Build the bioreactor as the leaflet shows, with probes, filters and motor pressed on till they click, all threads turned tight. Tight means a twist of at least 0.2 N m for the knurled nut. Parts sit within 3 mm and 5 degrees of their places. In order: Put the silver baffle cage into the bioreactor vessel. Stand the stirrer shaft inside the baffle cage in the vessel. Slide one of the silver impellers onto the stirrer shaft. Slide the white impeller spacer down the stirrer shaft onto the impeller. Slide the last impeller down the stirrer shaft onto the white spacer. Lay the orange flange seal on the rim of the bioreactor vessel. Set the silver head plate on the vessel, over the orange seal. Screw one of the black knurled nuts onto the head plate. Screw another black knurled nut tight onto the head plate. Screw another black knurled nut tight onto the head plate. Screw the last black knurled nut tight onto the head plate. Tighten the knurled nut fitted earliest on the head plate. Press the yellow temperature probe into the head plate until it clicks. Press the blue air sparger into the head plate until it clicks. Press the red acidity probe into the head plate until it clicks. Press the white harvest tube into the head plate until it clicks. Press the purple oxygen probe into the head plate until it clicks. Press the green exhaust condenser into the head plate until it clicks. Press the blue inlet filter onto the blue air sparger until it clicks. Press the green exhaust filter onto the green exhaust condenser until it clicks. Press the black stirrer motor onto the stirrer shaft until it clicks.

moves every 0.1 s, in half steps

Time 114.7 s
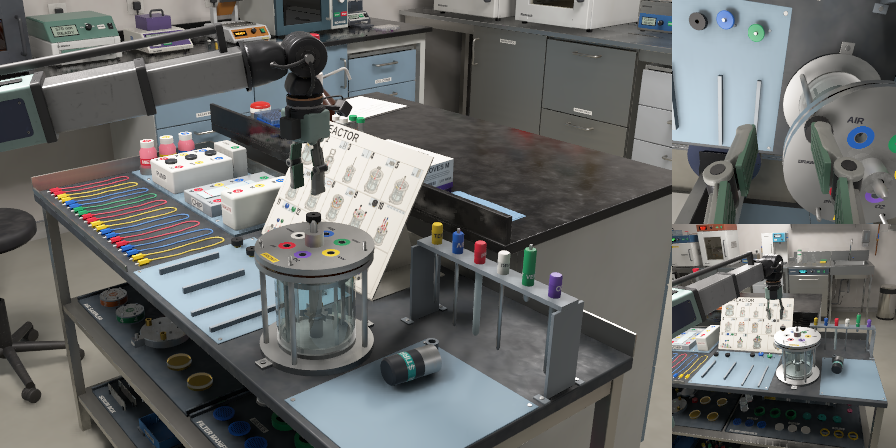C523 R481617577500600500572500431040e457563571

R476536584500400500500
R477550578500400500500
R478560574500400500506
R480566570500400500500
R481570565500400500500
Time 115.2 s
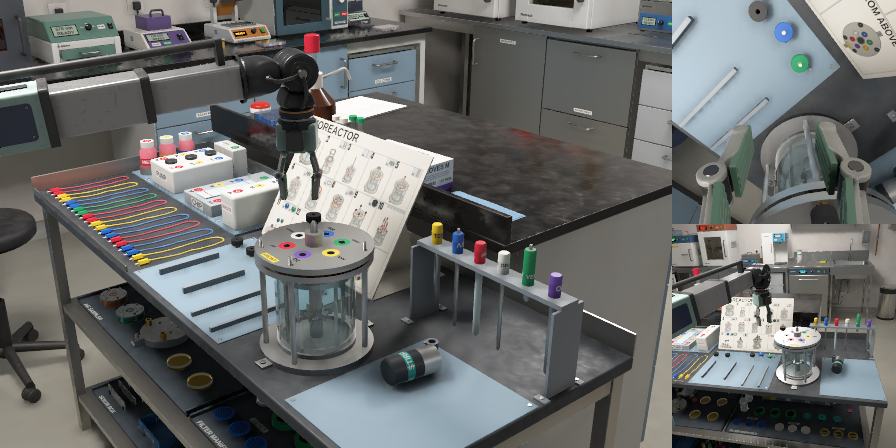C523 R476628594500600500600500499046e453571585

R483574561500398500500
R484576557500398500500
R484580555500398500500
R485582553500400500500
R485582549502400500500
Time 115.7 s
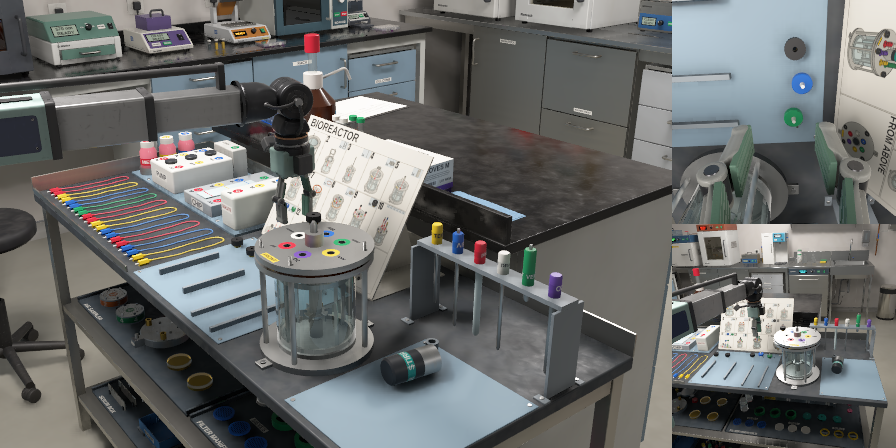C523 R473643606500600499577500563046e450585595

R487584546502400500500
R488582542500402500500
R490582540500406500500
R491572534500420500500
R494564525500436500500
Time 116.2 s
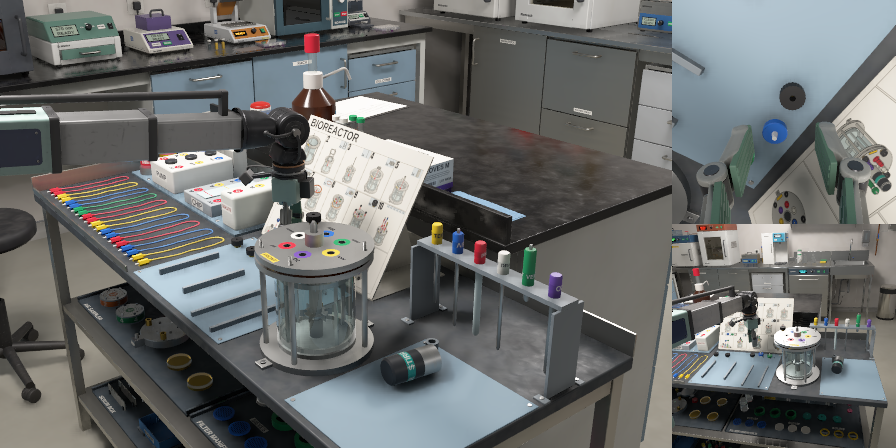C523 R471659614500600500525500597046e448599602

R495554519500458500500
R496546513500476500500
R497532508
hold
hold
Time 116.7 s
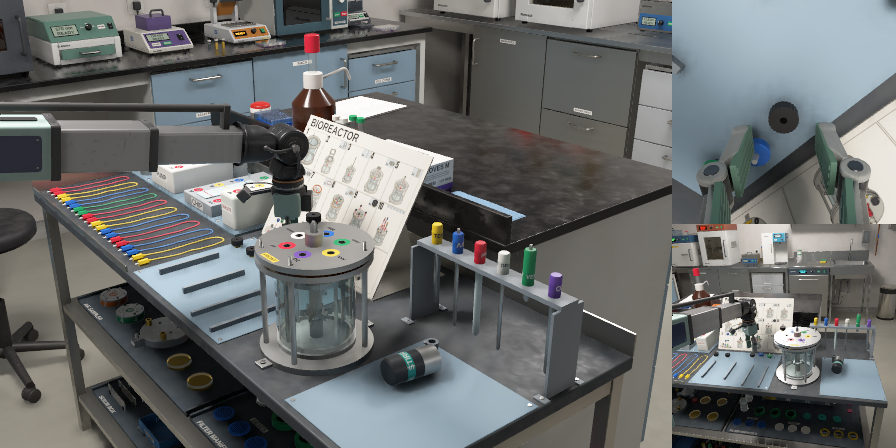C523 R470667616500600500510500599046e448606604

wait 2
R500508500
R500520500
R500534498
R500542500
R500542498
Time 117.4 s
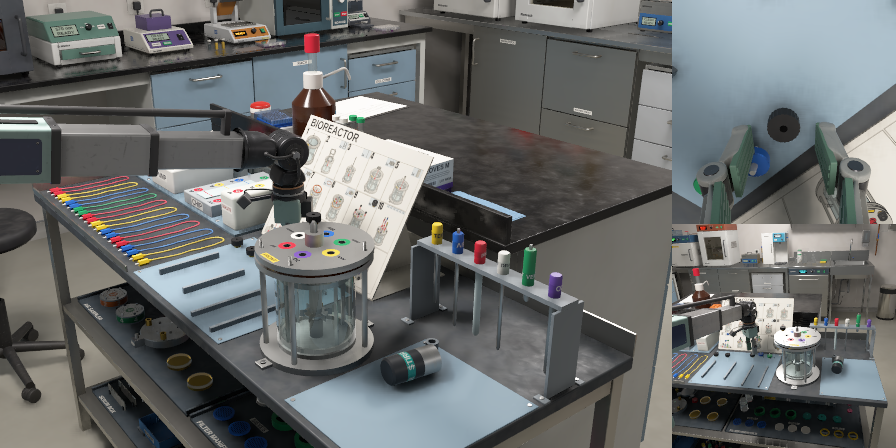C523 R470671616500600500510500599046e448610604

R500534500
R500522500
hold
hold
R500500500500498500460
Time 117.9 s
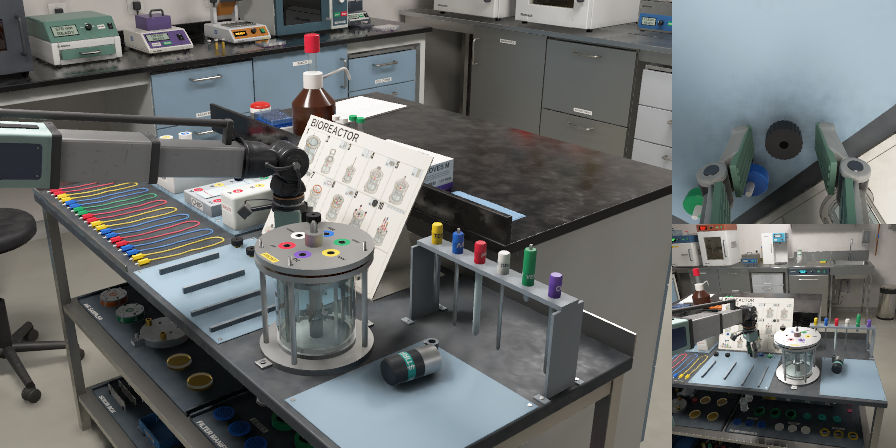C523 R470675616500600500510500599047e448614604

R500500500500498500460
R500500500500500500460
R500500500500500500467
hold
hold
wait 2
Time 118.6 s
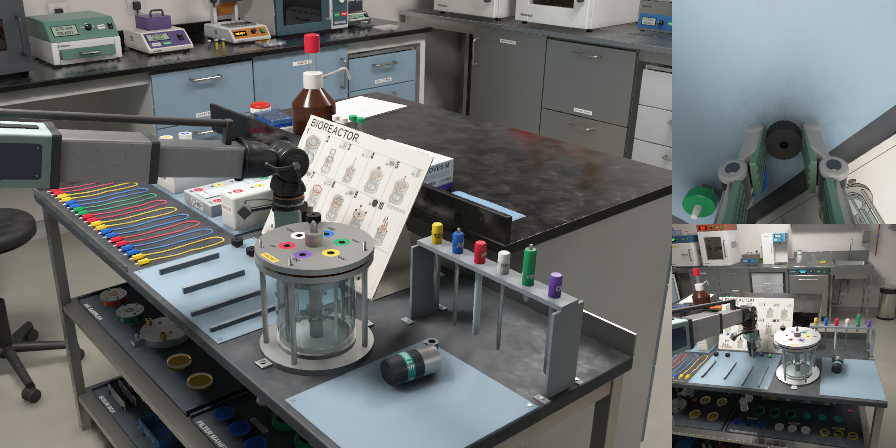C523 R470675616500600500510500600026e448614604

R500484500
R500468500
R499448496500496500500
R499438492500490500500
R497430480500470502500
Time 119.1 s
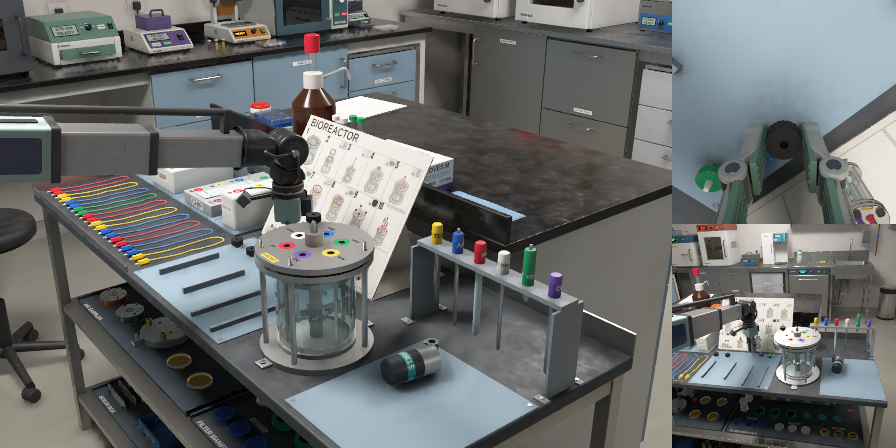C523 R470668615500600500507500600026e448608604

R498426470500450500500
R497418452500428500500
R495414438500414500500
R495410426500406500500
R496412418500402500500
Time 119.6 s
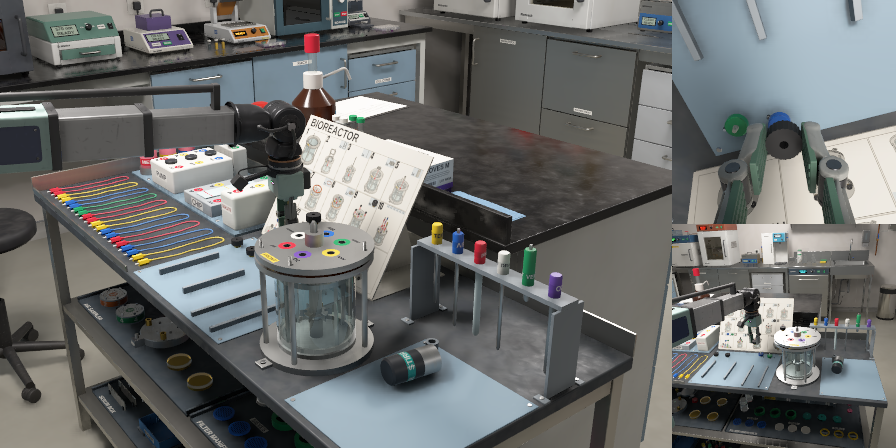C523 R469651605500600501457500590026e447594595

R498416415500402500500
R499420411500400500500
R499422409498400500500
R501424407498400500500
R500426403498400498500
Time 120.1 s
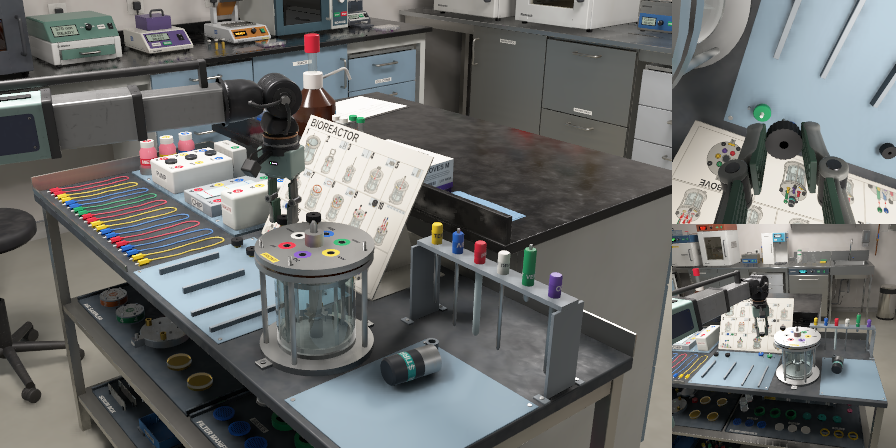C523 R469636589500600500413500549026e446580580

R502428403500400500500
R504432400500400500500
R505434398500400500500
R507438396500400500500
R507442394500400500500
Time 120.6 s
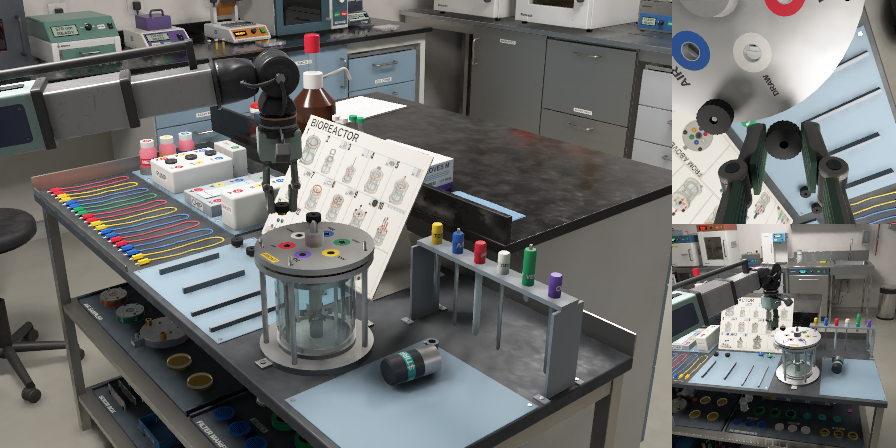C523 R470622566500600501403500476026e446568563

R508448392500400500500
R510454389500400500500
R512462387500400498500
R513470385500402498500
R514484391498406498500
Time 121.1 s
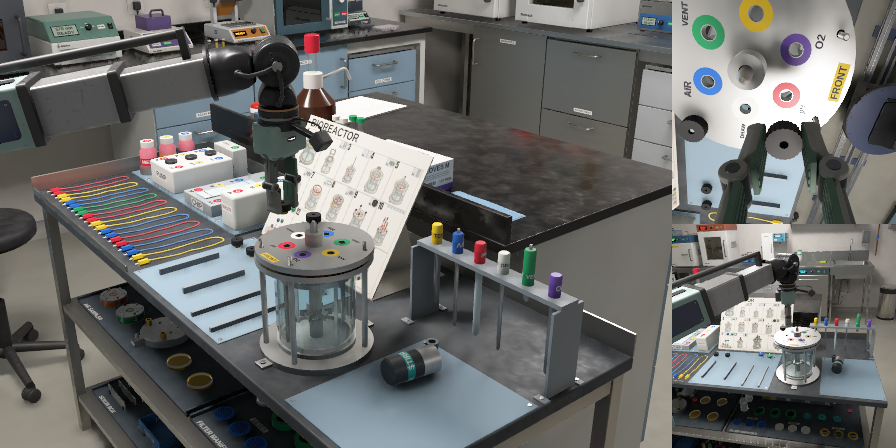C523 R472613544500600501440501420026e447561544

R516496399498414500500
R514510413498430500500
R512518428500450500500
R510524444500470500500
R508526456500484500500
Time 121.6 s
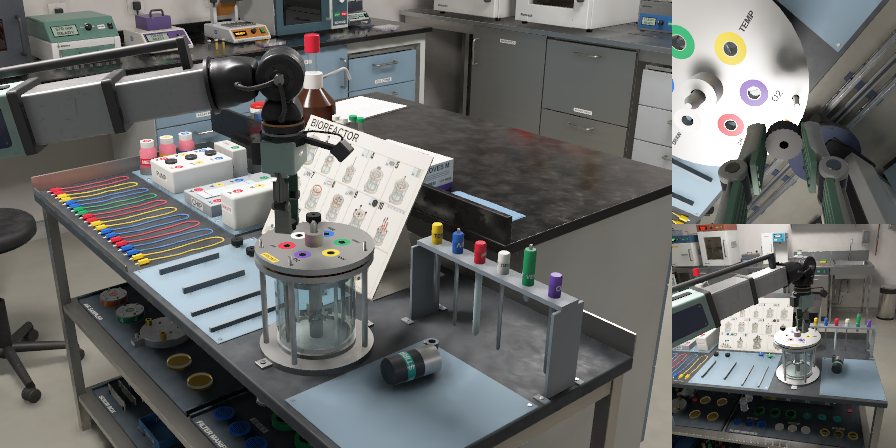C523 R475616529500600501476501403026e450562529

R506520473
hold
hold
hold
hold
R498512502
